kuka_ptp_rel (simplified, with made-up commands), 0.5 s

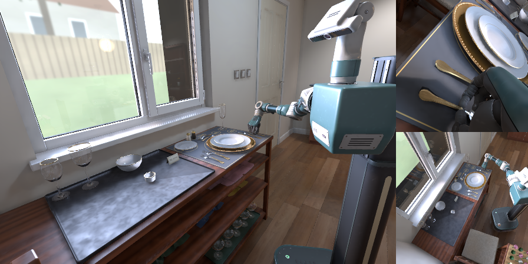R joints -19 66 41 47 95 -100 -107, 253 -662 763, 0 0 -100, 58 81 1, 0, tips 17 34 106, 19 52 108, 7 44 66, -10 42 58, -22 41 53. Torso joints 604. Base. Camera 409 714 1245, 19 -93 -31, -98 -18 -7

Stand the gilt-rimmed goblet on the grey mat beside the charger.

GRIP(9.8)
SET_thumb({thumb_x 0.1, thumb_y -4.7, thumb_z 0.3})
SET_index({index_x -1.0, index_y 10.4, index_z 0.1})
SET_middle({middle_x 0.0, middle_y -0.7, middle_z 5.8})
SET_ring({ring_x 0.2, ring_y -0.7, ring_z 4.8})
SET_little({little_x -0.5, little_y -1.5, little_z 2.6})
